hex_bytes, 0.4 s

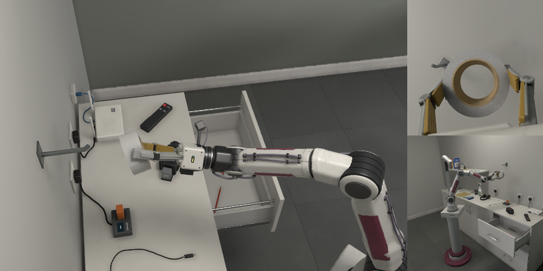R -144 1026 808, -99 -16 0, -11 67 74, 112. Camera 1754, 3 76 64, 100 -4 0

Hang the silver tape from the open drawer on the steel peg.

8FD4039F79718DE8524A8
